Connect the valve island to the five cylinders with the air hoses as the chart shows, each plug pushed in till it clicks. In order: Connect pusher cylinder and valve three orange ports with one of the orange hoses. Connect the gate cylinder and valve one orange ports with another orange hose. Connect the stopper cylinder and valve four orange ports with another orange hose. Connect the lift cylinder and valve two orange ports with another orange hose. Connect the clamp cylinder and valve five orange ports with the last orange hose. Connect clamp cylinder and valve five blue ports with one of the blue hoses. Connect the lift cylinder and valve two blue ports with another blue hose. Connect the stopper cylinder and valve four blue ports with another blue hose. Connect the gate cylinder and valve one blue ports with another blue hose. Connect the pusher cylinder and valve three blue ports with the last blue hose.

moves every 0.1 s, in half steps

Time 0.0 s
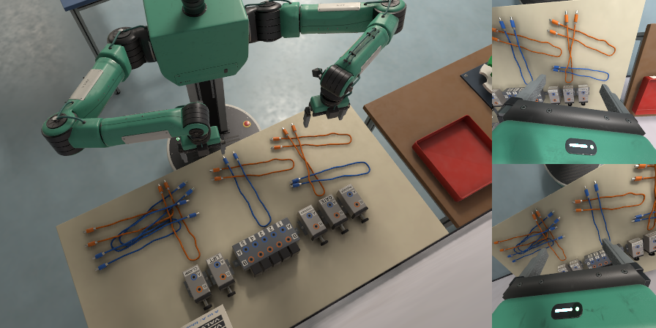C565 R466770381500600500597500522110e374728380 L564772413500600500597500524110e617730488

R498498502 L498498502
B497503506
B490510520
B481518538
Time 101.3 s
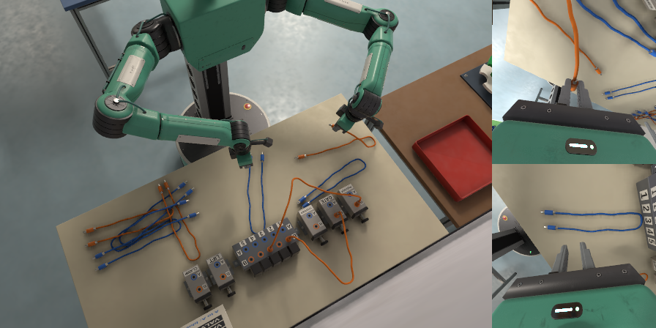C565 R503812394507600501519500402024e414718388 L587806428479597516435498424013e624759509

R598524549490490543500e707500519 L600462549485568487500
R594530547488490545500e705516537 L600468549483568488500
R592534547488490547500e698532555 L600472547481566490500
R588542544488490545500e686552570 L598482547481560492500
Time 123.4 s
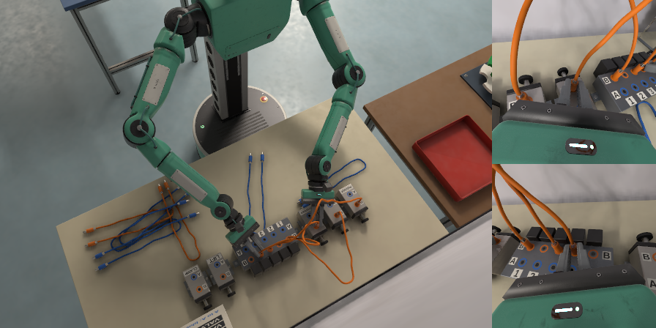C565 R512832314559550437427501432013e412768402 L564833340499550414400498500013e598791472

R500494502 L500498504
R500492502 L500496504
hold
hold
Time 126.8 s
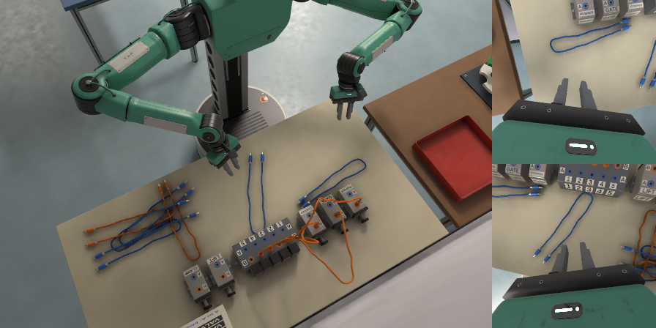C565 R489803381530591472432500426024e383735417 L592804434505592460401499487024e650764526

B500498500
B500492500
B500483500
L494498499 B500473500
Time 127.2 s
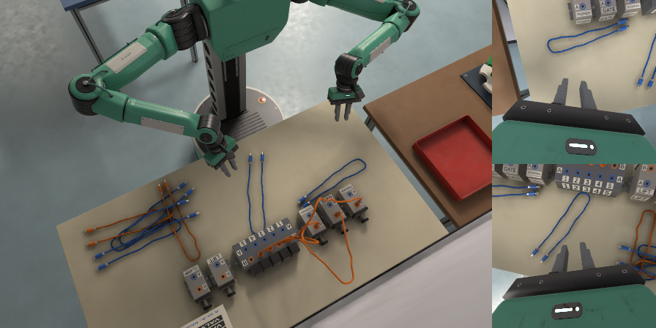C565 R486803379530591472432500426024e380735416 L588804433504591460401499487024e647764524

B500464501
B499456501
R496500502 B499449501
B499443500
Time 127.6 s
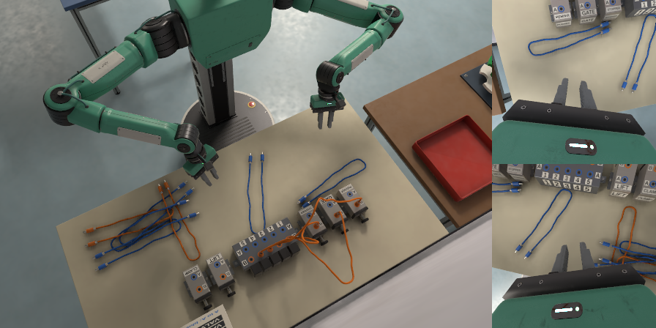C565 R468803371530591472432500426024e364735408 L570804424505591460401499487024e631764517

B500438500
B500434501
B500431501
B499428501
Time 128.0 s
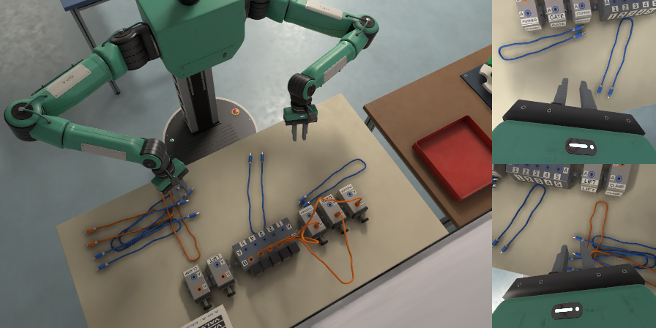C565 R443803358530591472433500426024e340735395 L545804411505592460401499487024e606764504

B499428501
B499430501
B500432500
B500435500
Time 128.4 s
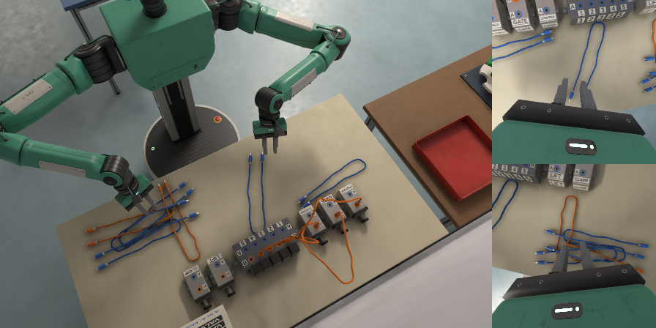C565 R416803344530591472433500426024e313735381 L519803398505592460401499487024e580764491

B500440501
B499446501
B499453500
B499461500
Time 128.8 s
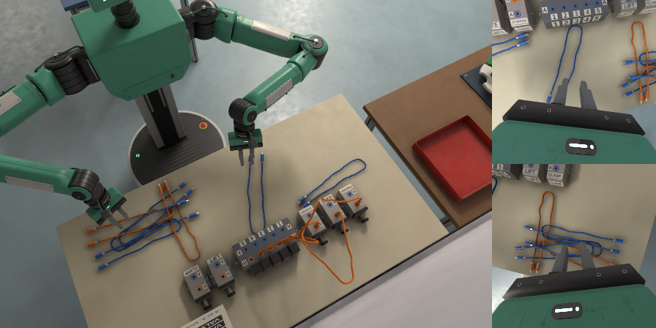C565 R397803334531591473433500426024e293735370 L499803388505592460401500486024e559764481

B500469501
B500478501
B500487500
hold
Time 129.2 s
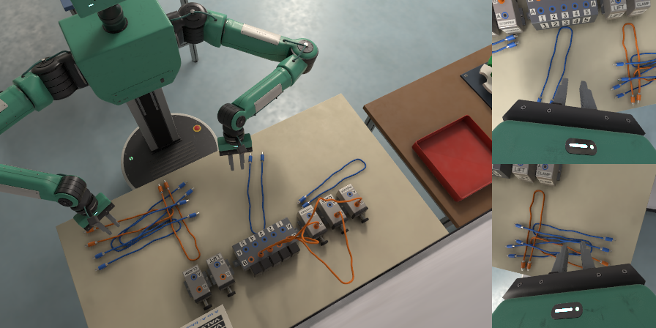C565 R390803330531591473433500426024e284735365 L492804384505592460401500486024e550764477

hold
hold
hold
hold
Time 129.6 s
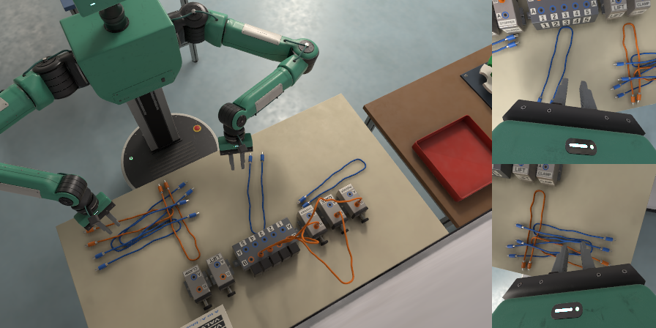C565 R390803331530591472433500426024e284735366 L492804385505592460401499486024e550764476

hold
hold
hold
R514502523502502502500 L505498514494512499500
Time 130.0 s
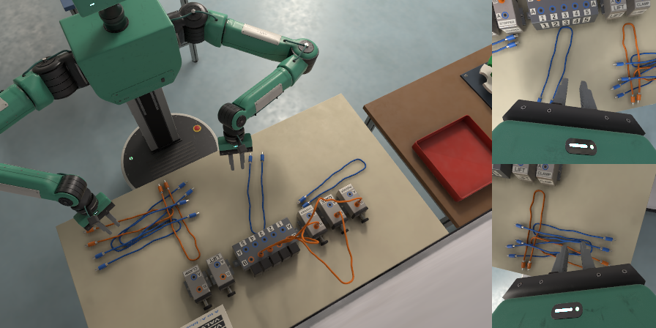C565 R390803331530591473433500426024e284735366 L492804385505591460401499487024e550764476

R530510545507504507500 L508500525488526499500
R547518573515508515500 L513500533482542500500
R560524590524514524500e610466442 L511500535478554504500
R565530600531518531500e636464438 L509500535475560506500
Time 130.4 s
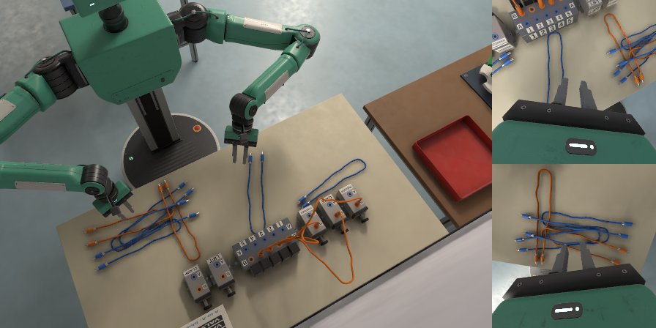C565 R401808347516597483427500431024e298731357 L494804391489585448402499520024e553764493

R563534602539522536500 L507500535475564510500
R559538602547524536500 L505498537477564512500
R555542600551524537500 L505496537479558512500
R551548597553526535500 L503496534483544510500
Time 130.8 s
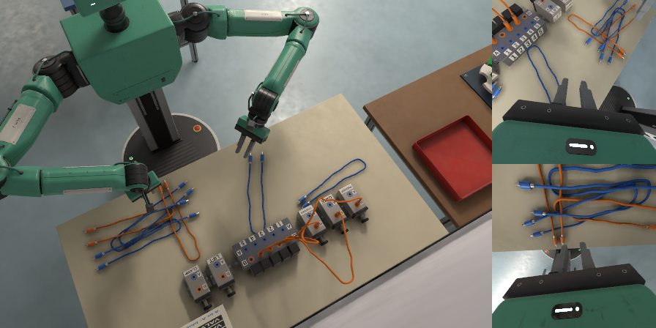C565 R414817368489598517416500445024e329731347 L496804398460574446420499560024e553763513

R550556589551526531500 L503498528487530509500
R540562572544522524500e585572488 L502498518493518505500
R529564553535516515500e563568496
R515560532519510508500 Le501502494
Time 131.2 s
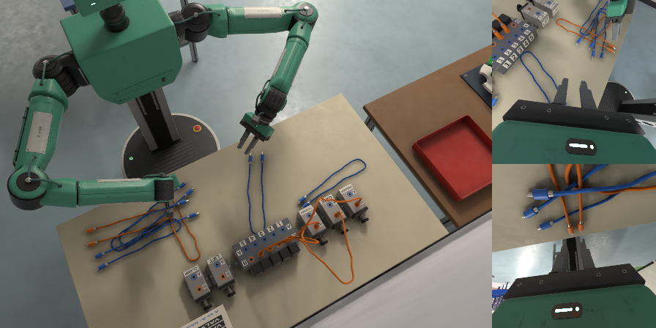C565 R422831382478586547409500458024e348744345 L497804402452570448427500568024e552762519

R504550516508504503500
R501524506
hold
hold
hold
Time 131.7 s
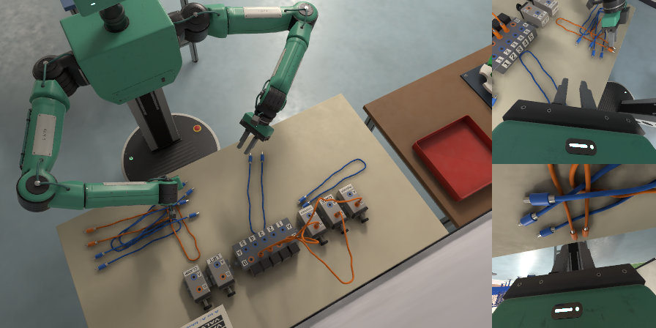C565 R423835383478585548409500459024e351749345 L497804402452571448426499568024e552762519

hold
R496500500 L496498500
R494500497 L494498499
L494498499
hold
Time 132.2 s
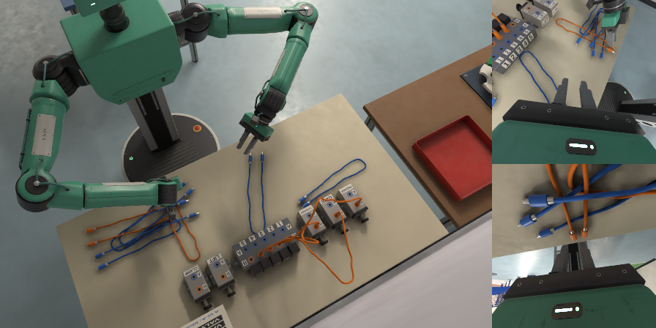C565 R422836383478585548409500459024e351749345 L496804401452571448426499568024e552762518

L496498500
hold
R496498500500500500496
R496504502
R497512506498498498500
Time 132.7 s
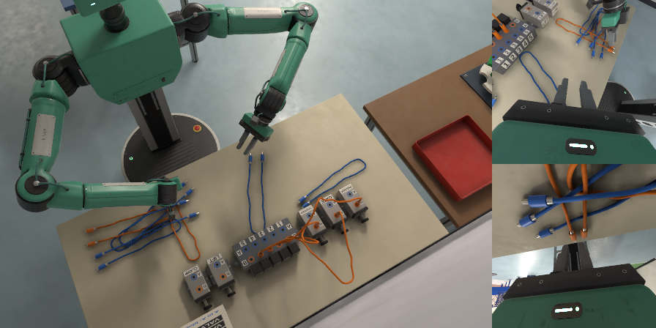C565 R422836383478585548409500459020e350749345 L496804401452571448426499568024e552762518

R497522508494496497500
R497530508492496495500
R497532506494496495500
R496530504496498498500
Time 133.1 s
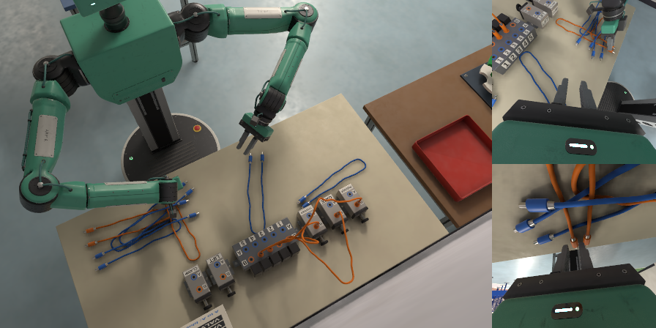C565 R422842384479587544410500456020e352751345 L496804401452571448426499568024e552762518

R496524504
R498518504
R498510502
hold
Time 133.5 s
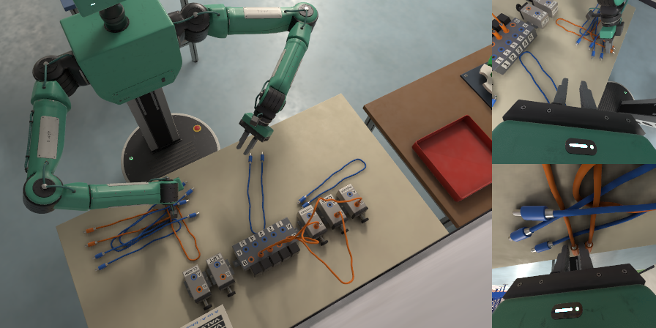C565 R422846385479588543410500456020e353754345 L496804401452571448426499568024e552762518

hold
R498500500500500500480 L498498502500500500532
hold
R498498502
